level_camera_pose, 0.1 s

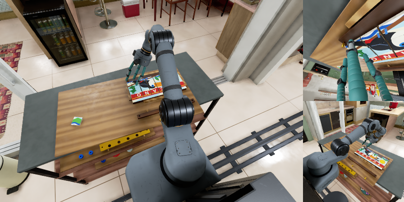R -125 700 652, -44 85 -28, 84 50 21, 66. Base. Camera 767, 0 82 57, 100 0 0
R469675413456585472584550521066 B500500500

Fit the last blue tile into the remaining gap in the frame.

R465671410460586468582549531071
